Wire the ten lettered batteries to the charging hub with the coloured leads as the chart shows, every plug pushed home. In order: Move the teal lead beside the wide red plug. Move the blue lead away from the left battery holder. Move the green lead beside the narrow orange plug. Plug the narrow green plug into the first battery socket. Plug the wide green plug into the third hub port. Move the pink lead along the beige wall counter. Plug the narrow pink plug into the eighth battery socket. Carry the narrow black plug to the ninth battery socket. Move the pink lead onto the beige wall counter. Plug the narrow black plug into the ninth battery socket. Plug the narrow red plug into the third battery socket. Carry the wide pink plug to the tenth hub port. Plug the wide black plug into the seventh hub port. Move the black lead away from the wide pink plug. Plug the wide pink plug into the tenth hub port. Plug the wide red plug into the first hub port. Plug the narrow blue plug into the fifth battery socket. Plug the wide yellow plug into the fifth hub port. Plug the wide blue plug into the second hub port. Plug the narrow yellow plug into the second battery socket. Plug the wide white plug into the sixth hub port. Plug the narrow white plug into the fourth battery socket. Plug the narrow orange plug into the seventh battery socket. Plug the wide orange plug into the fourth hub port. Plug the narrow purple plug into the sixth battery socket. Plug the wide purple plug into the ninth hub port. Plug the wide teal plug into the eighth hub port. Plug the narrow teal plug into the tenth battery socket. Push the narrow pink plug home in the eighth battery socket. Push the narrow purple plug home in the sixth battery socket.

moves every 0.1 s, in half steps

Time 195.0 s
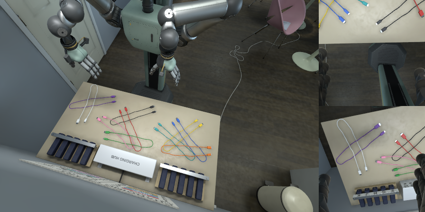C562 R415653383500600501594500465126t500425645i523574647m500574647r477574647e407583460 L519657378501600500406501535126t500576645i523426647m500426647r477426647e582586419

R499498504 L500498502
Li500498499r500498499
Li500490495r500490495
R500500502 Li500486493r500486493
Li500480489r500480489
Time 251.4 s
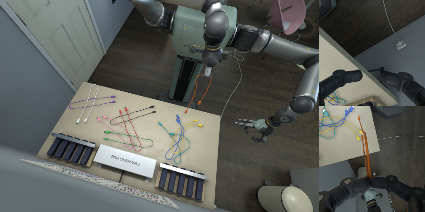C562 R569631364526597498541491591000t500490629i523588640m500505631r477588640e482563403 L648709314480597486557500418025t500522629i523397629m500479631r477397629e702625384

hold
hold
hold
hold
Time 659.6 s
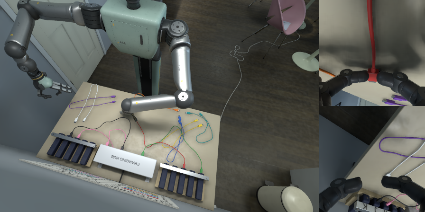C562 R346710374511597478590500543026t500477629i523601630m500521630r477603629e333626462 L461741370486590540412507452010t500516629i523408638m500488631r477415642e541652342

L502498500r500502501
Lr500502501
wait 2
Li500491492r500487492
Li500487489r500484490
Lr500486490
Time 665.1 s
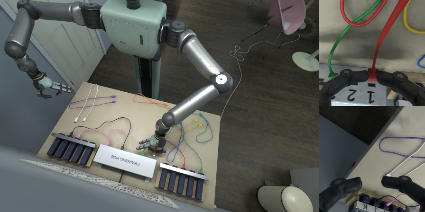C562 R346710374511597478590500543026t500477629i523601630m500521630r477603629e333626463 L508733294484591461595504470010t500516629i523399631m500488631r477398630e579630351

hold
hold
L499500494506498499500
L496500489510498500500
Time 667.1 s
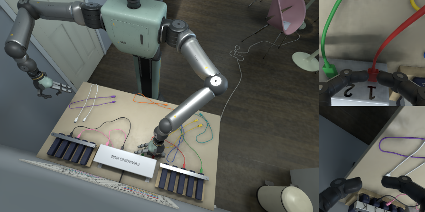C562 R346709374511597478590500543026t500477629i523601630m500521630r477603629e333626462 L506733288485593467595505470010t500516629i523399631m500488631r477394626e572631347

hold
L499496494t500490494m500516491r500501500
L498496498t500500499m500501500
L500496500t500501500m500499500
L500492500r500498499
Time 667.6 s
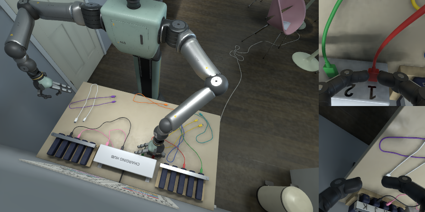C562 R346710374511597478590500543026t500477629i523601630m500521630r477603629e333626462 L506733288484593466595505470010t500517629i523399631m500489631r477396628e573631347

L500468498500502500500t500501500m500498500r500498499
L502440500500510502500t500502500m500498500
L510418512500534502500t500505500m500495500e533456519
L523410524500558502500t500506500i500499499m500492500r500501501
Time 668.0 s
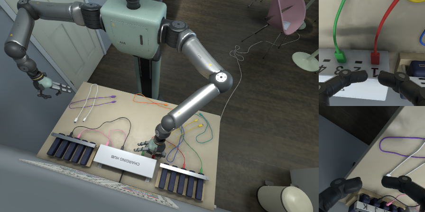C562 R346710374511597478590500543026t500477629i523601630m500521630r477603629e333626463 L506722288480593468591506459014t500518629i523399631m500486631r477395627e577625350

L536432540500570502500t500504500r500502501
L546464554500572502500m500496500r500502502
L550484556500572502500r500501501
L548492556502574502500i500498498r500498498
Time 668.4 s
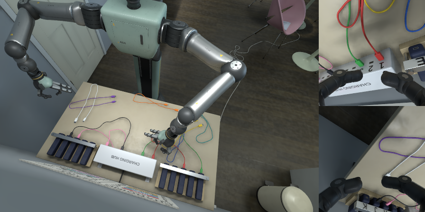C562 R346709374511597478590500543026t500477629i523601630m500521630r477603629e333626463 L515712299465592483557507418025t500522629i523399631m500480631r477398630e591620360

L544496553502574502500r500499499e521492521
L542498553502572502500e508486511
L541498551504572501500i500497497r500499499
L541498551504572501500
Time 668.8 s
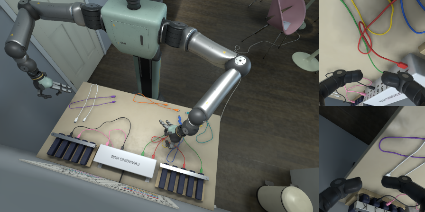C562 R346709374511597478590500543026t500477629i523601630m500521630r477603629e333626463 L524711311460592507505509401025t500522629i523400631m500480631r477399630e594618364

L541500551502572500500e488498488
L540502553502572500500
L540504553504572499500
L540506553504574499500
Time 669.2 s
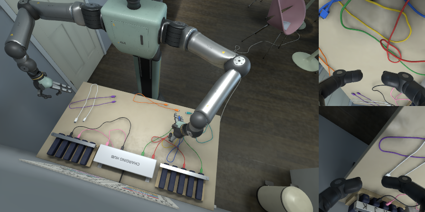C562 R346709374511597478590500543026t500477629i523601630m500521630r477603629e333626462 L534712322469591528452511413025t500522629i523400631m500480631r477398630e592616361

L540512553502572498500
L542518557502572498500
L545532562502572498500e471490479
L545546562502570498500e471492479
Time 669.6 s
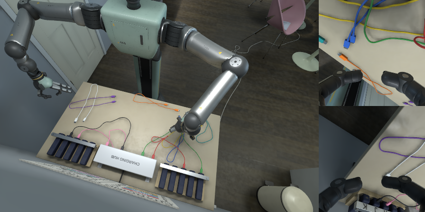C562 R346710374511597478590500543026t500477629i523601630m500521630r477603629e333626463 L543716335489590542414513450025t500522629i523400631m500480631r477398630e587614358

L542558557503560496500e482510483
L537566550502544498500e494536489
L527562537500524498500e505542497
L515546521e502530498
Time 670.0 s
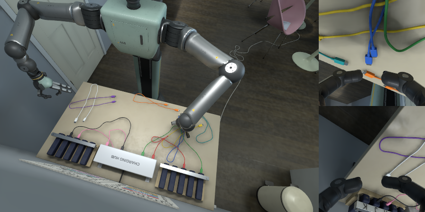C562 R346710374511597478590500543026t500477629i523601630m500521630r477603629e333626462 L551730345505589545403514482025t500522629i523400631m500480631r477398630e586619356

Re499494494 L507524507e496514497
L502506502e495500495
Le498500498
hold
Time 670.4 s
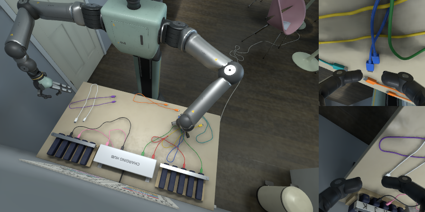C562 R346710374511597478590500543026t500477629i523601630m500521630r477603629e333625462 L552733345505590544403514482025t500522629i523400631m500480631r477398630e586621356

hold
L501510504494496499500t500498500i500498498m500502500r500499499
L503524507488492498500t500499500m500501500e522522516
L503532509488490498500t500495498i500499499m500508496r500501500e520528515
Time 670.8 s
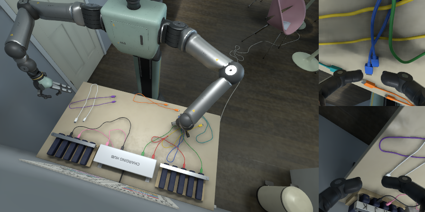C562 R346710374511597478590500543026t500477629i523601630m500521630r477603629e333626462 L552736346505591540403514479023t500521629i523400632m500481631r477399631e589623358

L503532507492494499500t500499500i500497497m500501500r500498498e507526507
L502526502494498499500t500499499i500497497m500503499r500498498e501524504
L500516500t500494497i500499499m500510496r500499499e502520500
Lt500500501i500497497m500500501r500497497
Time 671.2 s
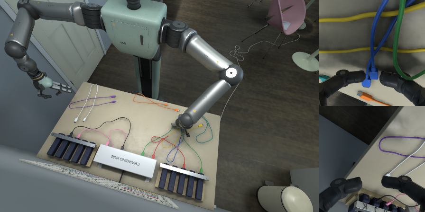C562 R346709374511597478590500543026t500477629i523601630m500521630r477603629e333625462 L552741346504593537404514475016t500519628i523401632m500485629r477401632e590628359

L502502502t500499500m500502500
L502500502t500501502m500494503
hold
Lt500499500m500500501
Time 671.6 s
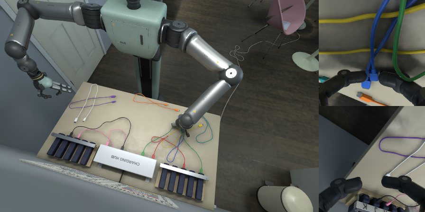C562 R346709374511597478590500543026t500477629i523601630m500521630r477603629e333625462 L552742346504593537404514475016t500518629i523401633m500485630r477402633e591628359

Lt500495500m500504501
L500498502t500494500
Lm500505500
Lt500498500m500505500
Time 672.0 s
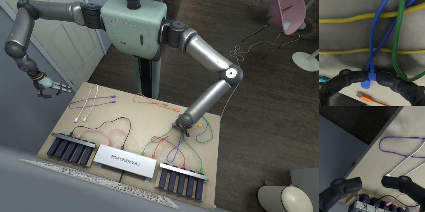C562 R346709374511597478590500543026t500477629i523601630m500521630r477603629e333625462 L552742346504593537404514475009t500514629i523401633m500487631r477402633e591628359

Lt500495496i500497498m500511493r500497497
Lt500491494i500500499m500516490r500500499
Lt500493496i500501501m500512493r500501501
Lt500493496i500503503m500511494
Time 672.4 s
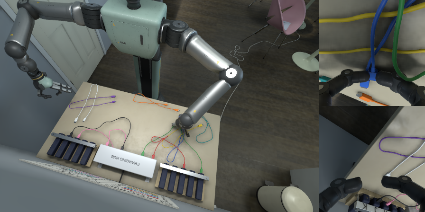C562 R346709374511597478590500543026t500477629i523601630m500521630r477603629e333625462 L552742346504593537404514475007t500514629i523401632m500490631r477404635e591628359

Lt500492495i500506505m500512493r500499499
Li500503503m500513493
Lt500491494m500513492r500501500
Lm500514491r500503502
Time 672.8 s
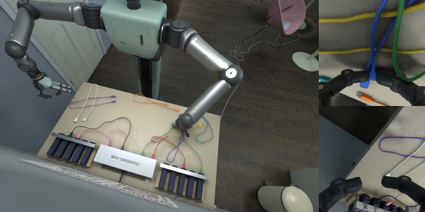C562 R346709374511597478590500543026t500477629i523601630m500521630r477603629e333625462 L552742346504593537404514475007t500514630i523405636m500490631r477404635e591628359

Lt500490494m500515491r500505503
Lm500516490r500506504
Lt500489493i500499499
Lt500488493m500517489r500504503
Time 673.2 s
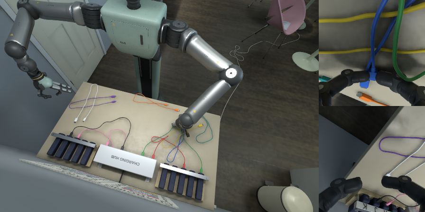C562 R346709374511597478590500543026t500477629i523601630m500521630r477603629e333625462 L552742346504593537404514475007t500514630i523407637m500490631r477410638e591628359

hold
Lt500487492i500499499m500519488r500503502
hold
Lt500486491i500499499m500520486r500502501
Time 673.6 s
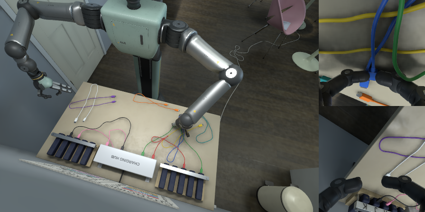C562 R346709374511597478590500543026t500477629i523601630m500521630r477603629e333625462 L552741346504593537404514475007t500514630i523409638m500489631r477413640e591628359

hold
Lt500485490m500522485r500502501
L500496502
Li500498499m500523484r500503501
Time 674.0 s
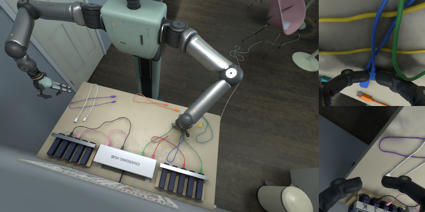C562 R346709374511597478590500543026t500477629i523601630m500521630r477603629e333625462 L552741346504593537404514475007t500514630i523410639m500489631r477414641e591628359

L502496500t500484489m500524483r500503501
L502496500
Lt500483488i500500499m500525482r500502501
L500496502i500501501r500502501
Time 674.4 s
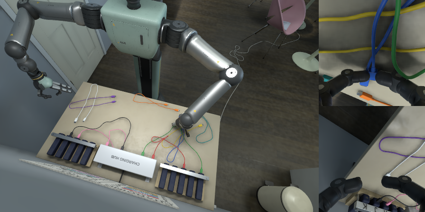C562 R346709374511597478590500543026t500477629i523601630m500521630r477603629e333625462 L552741346504593537404514475007t500514630i523409638m500490631r477417642e591628360

Lt500486491i500504503m500521486r500504502
Lt500489493i500507504m500516490r500505503
Lt500490494i500504503m500515491
Li500501501
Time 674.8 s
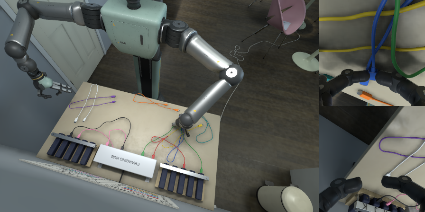C562 R346709374511597478590500543026t500477629i523601630m500521630r477603629e333625462 L552740346504593537404514475007t500514630i523414642m500490631r477422645e591628360

Li500502501
Li500499499
hold
Li500501500
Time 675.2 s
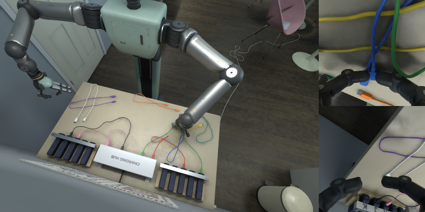C562 R346709374511597478590500543026t500477629i523601630m500521630r477603629e333625462 L552740346504593537404514475007t500514630i523413641m500490631r477423646e591628360

Li500503502
hold
Li500504502
Li500501500
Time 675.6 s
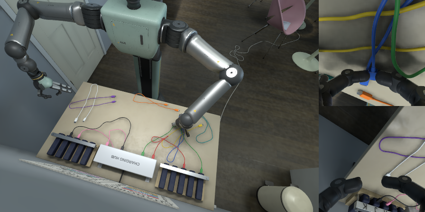C562 R346709374511597478590500543026t500477629i523601630m500521630r477603629e333625462 L552740346504593537404514475007t500514630i523415642m500490631r477423646e591628360

hold
Li500496497r500497498
Li500486490r500485491
Li500484488r500483490
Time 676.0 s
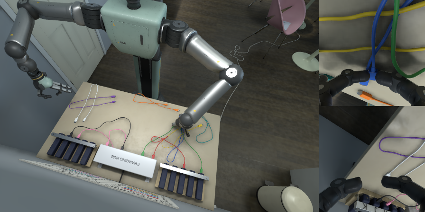C562 R346709374511597478590500543026t500477629i523601630m500521630r477603629e333625462 L552740346504593537404514475007t500514630i523412640m500490631r477420644e591628360

Li500485489r500483489
Li500491493r500486490
Lr500489492
hold
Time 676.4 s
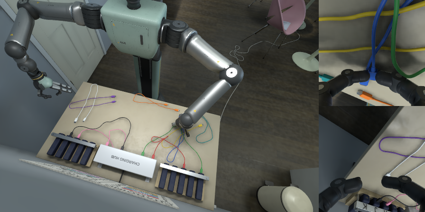C562 R346709374511597478590500543026t500477629i523601630m500521630r477603629e333625462 L552740346504593537404514475007t500514630i523397629m500490631r477400631e591628360

hold
Lr500499499
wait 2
L502486502
L502468502
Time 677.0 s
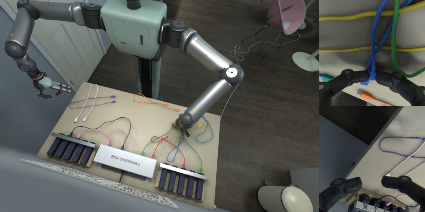C562 R346710374511597478590500543026t500477629i523601630m500521630r477603629e333625462 L552739346504593537404514475007t500514630i523397628m500490631r477398630e591627360

L502452502
L500446502
L502454502
L502470502
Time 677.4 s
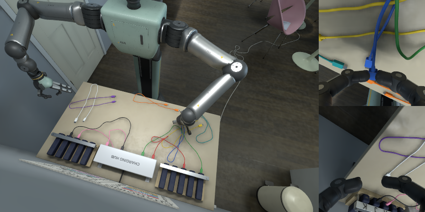C562 R346709374511597478590500543026t500477629i523601630m500521630r477603629e333625462 L552729346504593536404514475007t500514630i523397628m500490631r477398630e594624363

L502484500
hold
hold
hold
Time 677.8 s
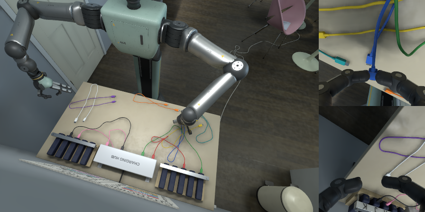C562 R346709374511597478590500543026t500477629i523601630m500521630r477603629e333625462 L552727346504593537404514475007t500514630i523397628m500490631r477398630e595623363

hold
hold
L498492502500470500500
L498484500500440500500
L498482498502432500500
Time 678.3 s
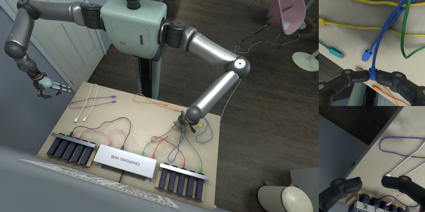C562 R346710374511597478590500543026t500477629i523601630m500521630r477603629e333625462 L552725346494593536415514449007t500514630i523397628m500490631r477398630e598624367

L498482498502430500500
L497482493500430502500
L496482489500430502500
L494482487500432500500
